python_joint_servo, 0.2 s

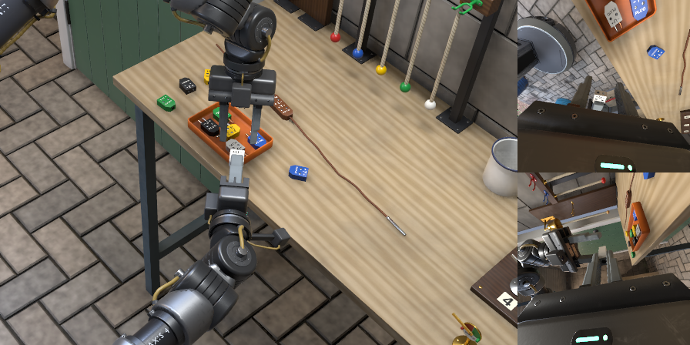R joints 71 -20 -79 43 -12 27 -28, 570 361 118, 1 100 0, 0 0 -100, 12. L joints -46 141 28 80 -52 50 40, 569 423 131, 0 -27 -96, 100 -1 0, 42. Torso joints 574. Camera 580 -579 1163, 2 66 -75, 100 5 7
right.servo_j([1.243, -0.341, -1.375, 0.746, -0.203, 0.465, -0.483])
right.gripper.move(0.012)
left.servo_j([-0.800, 2.460, 0.486, 1.405, -0.914, 0.873, 0.695])
left.gripper.move(0.042)
torso.move(0.574)

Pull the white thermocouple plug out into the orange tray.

right.servo_j([1.243, -0.339, -1.374, 0.749, -0.203, 0.464, -0.483])
right.gripper.move(0.000)
left.servo_j([-0.803, 2.466, 0.528, 1.450, -0.909, 0.841, 0.755])
